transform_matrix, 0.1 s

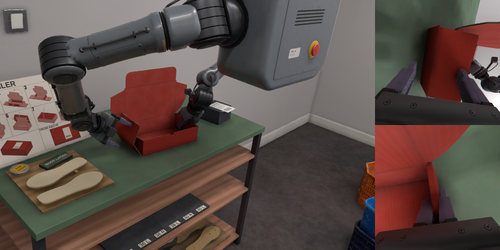R 471 -139 30, 55 -6 -83, -9 -100 1, 13. L 462 183 83, 13 -83 -54, -5 -55 83, 80. Base. Camera -555 872 707, 63 -65 -42, -68 -73 9
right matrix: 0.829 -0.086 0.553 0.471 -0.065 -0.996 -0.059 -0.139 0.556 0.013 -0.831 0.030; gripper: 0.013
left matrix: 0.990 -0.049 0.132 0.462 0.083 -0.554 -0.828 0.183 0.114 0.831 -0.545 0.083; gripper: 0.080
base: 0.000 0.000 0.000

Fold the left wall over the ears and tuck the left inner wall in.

right matrix: 0.819 -0.093 0.566 0.470 -0.062 -0.995 -0.073 -0.139 0.571 0.024 -0.821 0.025; gripper: 0.000
left matrix: 0.989 -0.045 0.138 0.462 0.090 -0.558 -0.825 0.183 0.114 0.828 -0.549 0.081
